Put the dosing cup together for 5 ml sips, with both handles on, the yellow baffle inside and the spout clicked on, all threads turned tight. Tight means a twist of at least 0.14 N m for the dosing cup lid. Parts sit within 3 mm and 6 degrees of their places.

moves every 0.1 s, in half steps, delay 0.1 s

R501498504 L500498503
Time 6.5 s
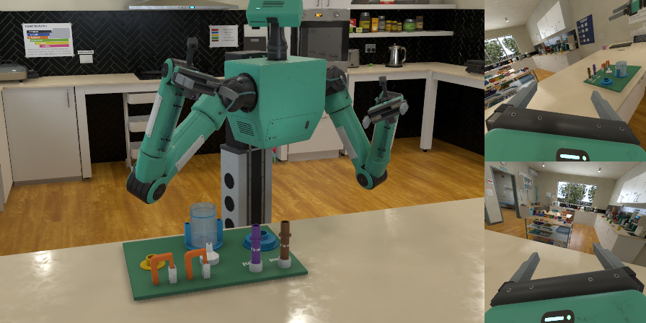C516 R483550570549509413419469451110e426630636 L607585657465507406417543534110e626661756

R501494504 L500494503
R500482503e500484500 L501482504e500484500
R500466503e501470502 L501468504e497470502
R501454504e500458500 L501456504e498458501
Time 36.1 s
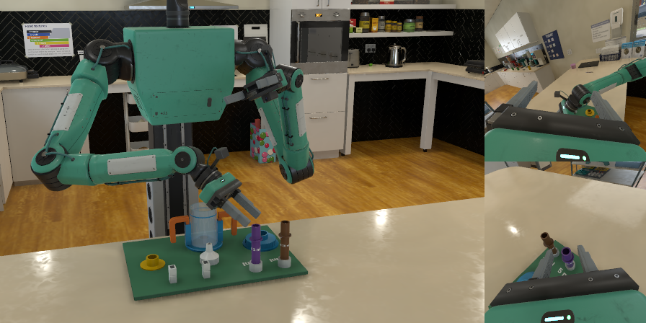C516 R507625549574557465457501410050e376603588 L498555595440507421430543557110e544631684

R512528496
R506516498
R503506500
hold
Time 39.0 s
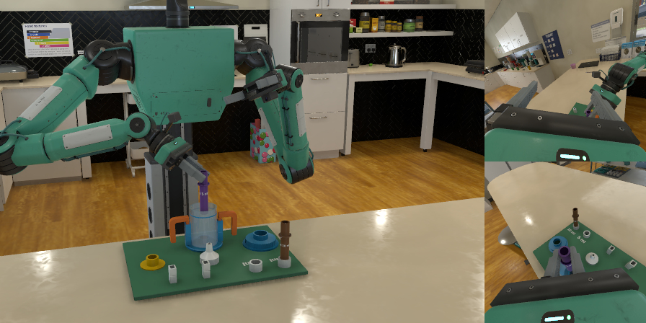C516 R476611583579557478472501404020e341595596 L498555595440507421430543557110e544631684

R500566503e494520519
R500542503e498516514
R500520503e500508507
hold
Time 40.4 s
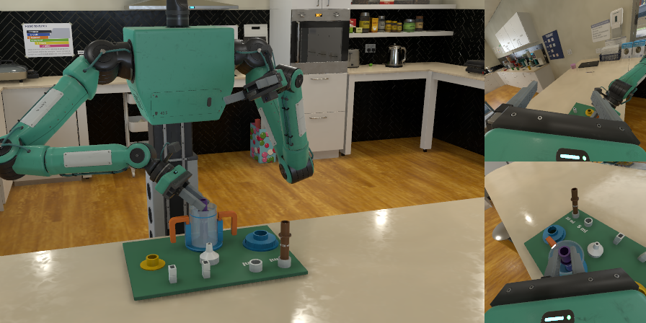C516 R476628582579557478473501404020e339600603 L498555595440507421430543557110e544631684

hold
hold
R501498502500500500510
hold
hold
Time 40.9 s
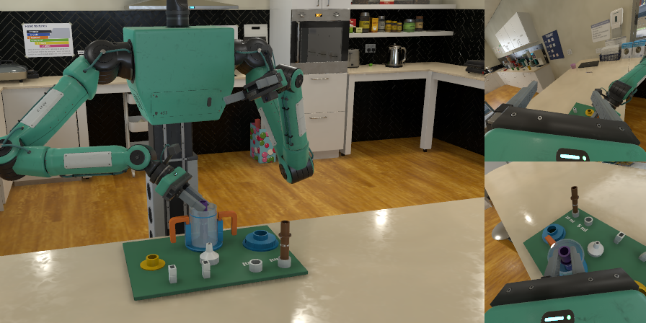C516 R476629582579557478473501404027e339601603 L498555595440507421430543557110e544631684

hold
R498496504
R492480506
R485464506
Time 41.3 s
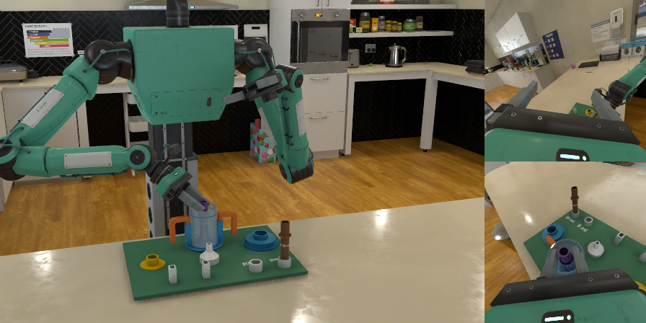C516 R475629582579557478473502404030e339601603 L498555595440507421430543557110e544631684

R478456504
R470458500500502500526
R452474478500506500500
R434496457501508502500e444446509
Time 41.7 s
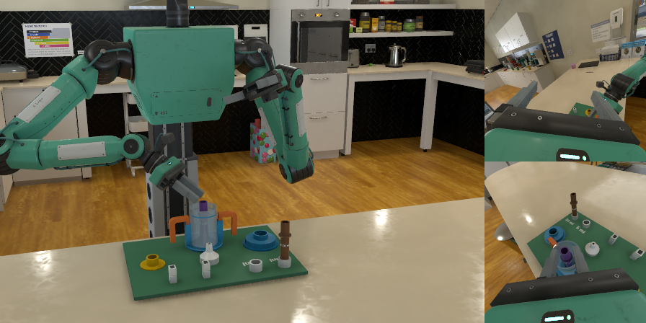C516 R471621583579557478472501404037e335596603 L498555595440507421430543557110e544631684

R419520438500510503500e439442515
R413538425500512503500e444448522
R416556423501514502500e457460522
R425564426501514502500
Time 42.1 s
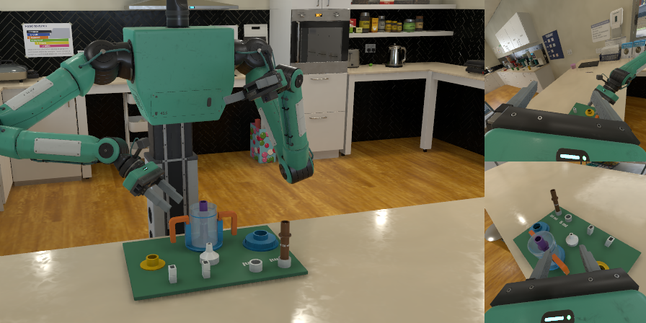C516 R454625570576558472465501406056e322584607 L498555595440507421430543557110e544631684

R445570436500510503500
R466568451500508503500
R490554473
R504534489
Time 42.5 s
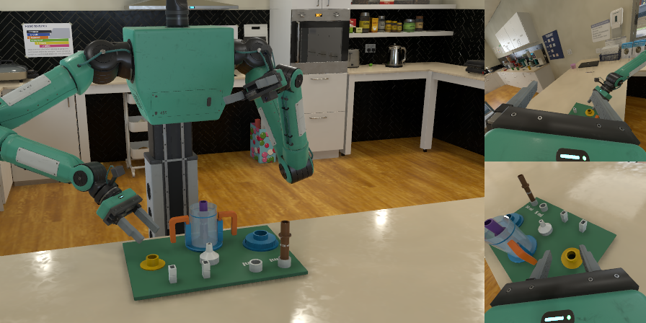C516 R442640556573559467458502409056e319582609 L498555595440507421430543557110e544631684

R507516500
hold
hold
hold
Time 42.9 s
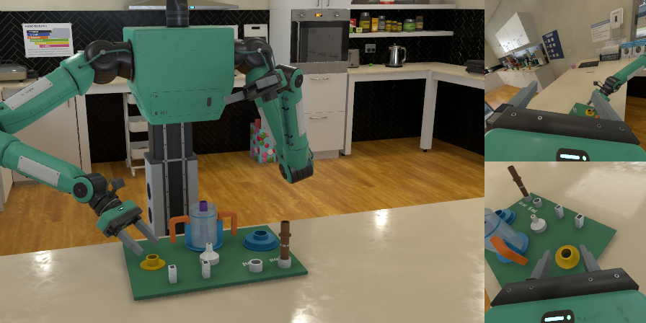C516 R443645554573559466457501410056e321585609 L498555595440507421430543557110e544631684

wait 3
R502496503
hold
hold
R501498502
hold
R504502502
R506508501
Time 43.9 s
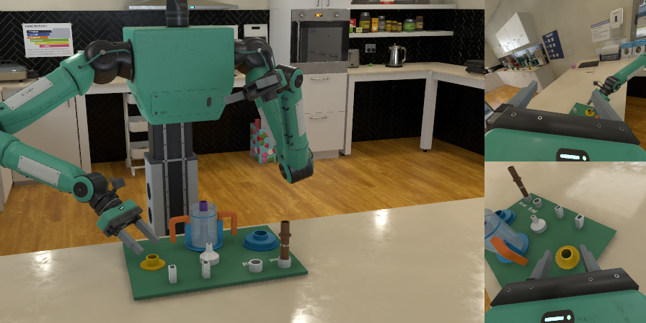C516 R443645554573560466457501410056e321585609 L498555595440507421430543557110e544631684

R510518500
R513528498
R513530498
R510522497
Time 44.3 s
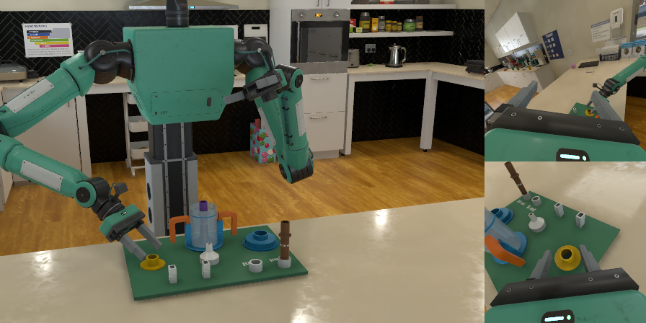C516 R445649553573560466457501410056e323588608 L498555595440507421430543557110e544631684

R507512500
hold
hold
R501498502500500500460
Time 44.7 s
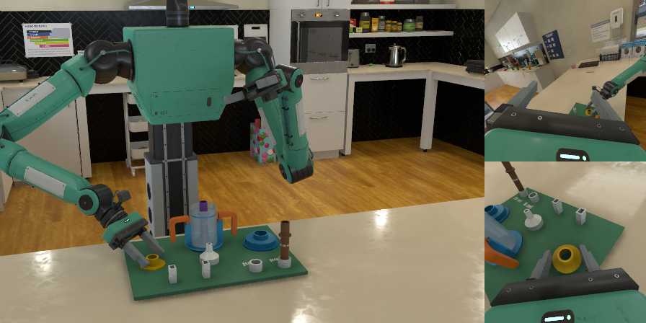C516 R446652553573560466457501410056e325591608 L498555595440507421430543557110e544631684

R501498502500500500460
R502498503500500500460
R501498504500500500490
R501498504500500500490
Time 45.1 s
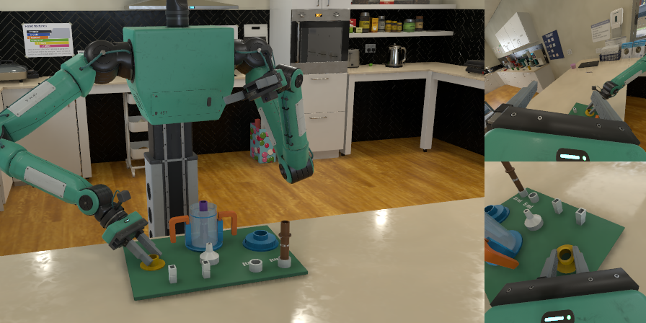C516 R446652553573560466457502410030e325591608 L498555595440507421430543557110e544631684

R500498503500500500490
hold
hold
R501498502
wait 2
R502478503
R505456506e494480489
R516428518500496500500
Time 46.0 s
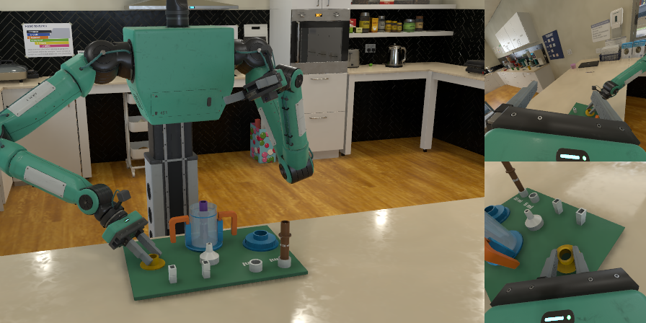C516 R446651553573559466457502410030e325590608 L498555595440507421430543557110e544631684

R531408532500490500500
R547402547500484500500
R558408559500482500500
R568418569500478500500
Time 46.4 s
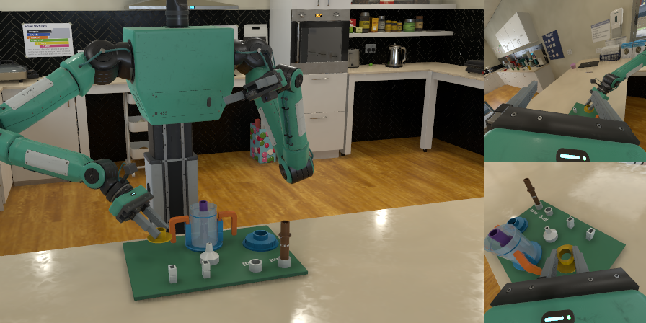C516 R452633559575560471463502407030e324584604 L498555595440507421430543557110e544631684

R575428574500476500500e541502462
R576442576500476500500e550508460
R573458575500476500500e554514462
R558480562500480500500e547516473
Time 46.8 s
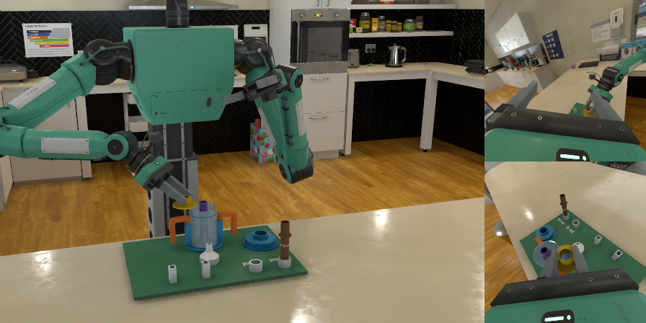C516 R467618573578560484479501402030e332585597 L498555595440507421430543557110e544631684

R540498545500486500500
R521514525
R507520510
R501514504
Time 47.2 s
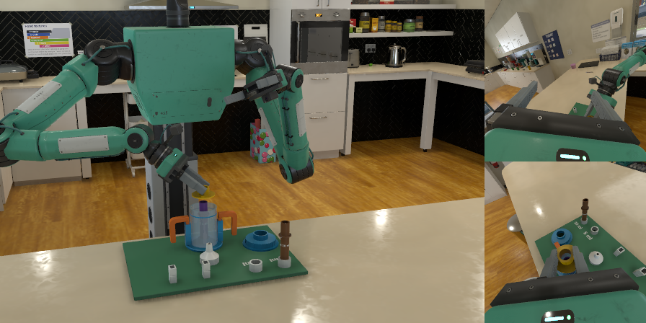C516 R476617583580560492489501401030e340588594 L498555595440507421430543557110e544631684

hold
hold
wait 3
R498500501
hold
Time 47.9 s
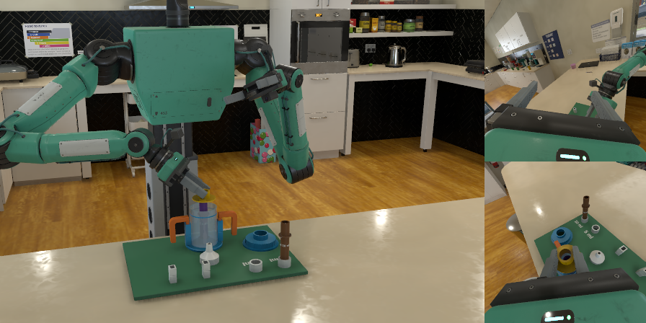C516 R476619583580560492489501401030e340590594 L498555595440507421430543557110e544631684

hold
hold
R498500501499498498500
R498504501
R498516501
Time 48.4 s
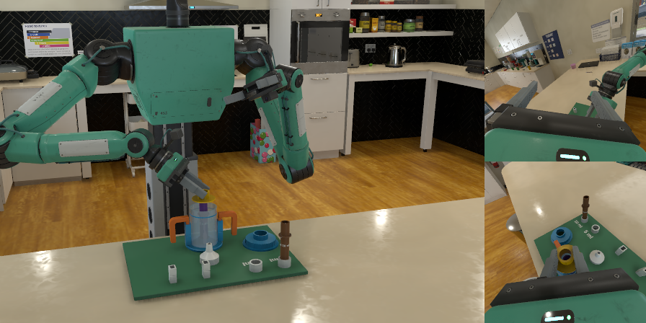C516 R476619583580559492490501401030e339589594 L498555595440507421430543557110e544631684

R500526503
R500532503
R500532503
R500526503
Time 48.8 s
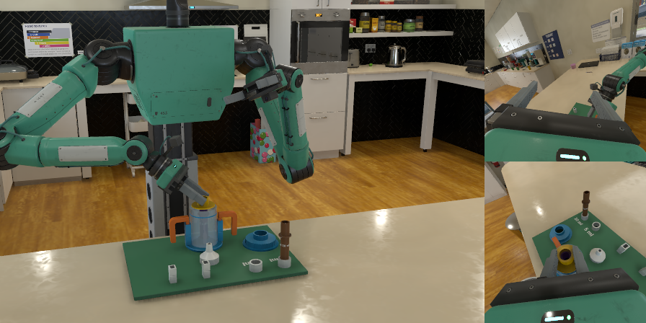C516 R476625583580559493490501401030e339591596 L498555595440507421430543557110e544631684

R500520503
hold
hold
hold
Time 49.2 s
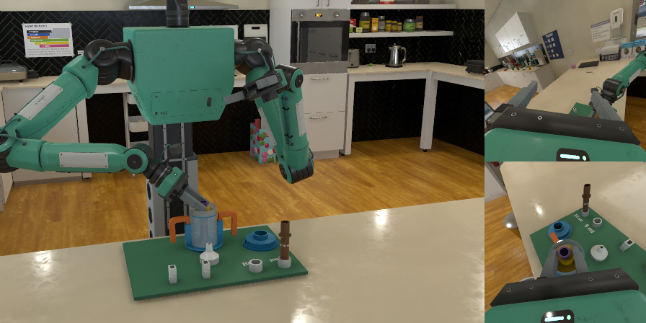C516 R476629583580559493490501401030e339593597 L498555595440507421430543557110e544631684

R501498502500500500510
R500498503500500500504
R500498503
hold
